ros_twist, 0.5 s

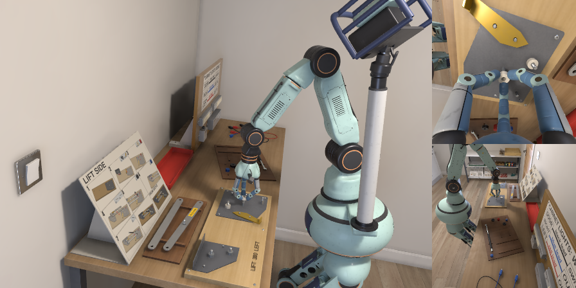R 324 123 66, -1 0 -100, 96 -27 -1, 16, tips 0 -16 145, 14 8 145, -14 8 145. Base. Camera 247 1396 784, 15 -91 -38, -98 -20 9

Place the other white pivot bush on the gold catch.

twist: {linear: {x: 0.001, y: 0.000, z: -0.024}, angular: {x: 0.00, y: 0.00, z: 0.00}}
gripper: {position: 0.001}
thumb: {thumb_x: 0.000, thumb_y: 0.000, thumb_z: 0.000}
index: {index_x: 0.000, index_y: 0.000, index_z: 0.000}
middle: {middle_x: 0.000, middle_y: 0.000, middle_z: 0.000}
cmd_vel: {linear: {x: 0.000, y: 0.000}, angular: {z: 0.000}}
